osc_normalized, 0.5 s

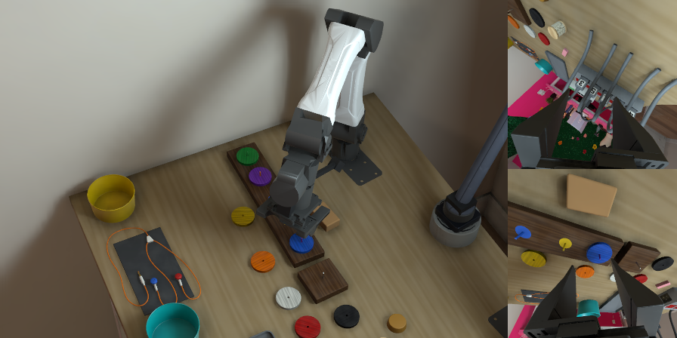R 296 -150 65, 23 10 -97, -40 91 0, 62. L 302 336 143, 58 -41 -71, 14 90 -41, 75. Camera 939 675 1433, -36 -55 -75, -84 55 0

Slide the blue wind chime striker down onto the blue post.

[0.012, 0.082, -0.072, 0.001, -0.004, 0.057, -0.65, 0.000, 0.000, 0.000, 0.000, 0.000, 0.000, -1.00]
